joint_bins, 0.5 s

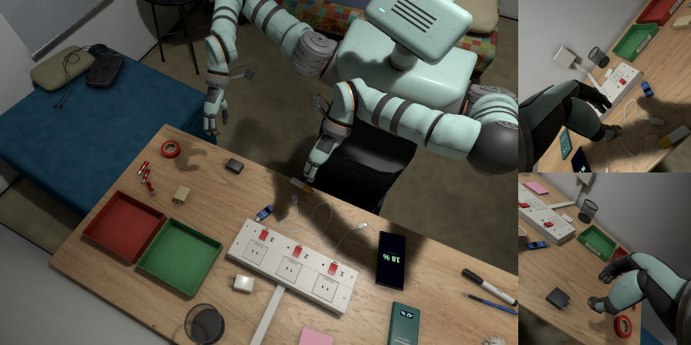R joints 119 137 -93 139 112 -66 52, 399 -380 176, 1 16 -99, 100 -4 0, 34, tips 13 19 104, 19 64 105, 5 66 104. L joints 136 29 -84 115 113 -104 145, 412 -93 178, 0 1 -100, -100 8 0, 31, tips 13 -18 105, 20 -61 105, 5 -62 105. Torso joints 118. Camera 856 -23 881, -45 -23 -86, -46 89 0

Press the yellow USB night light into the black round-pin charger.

113 107 56 133 26 210 153 154 128 128 128 128 128 128 128 127 128 103 85 103 130 82 136 163 84 128 125 128 128 129 128 128 128 128 129
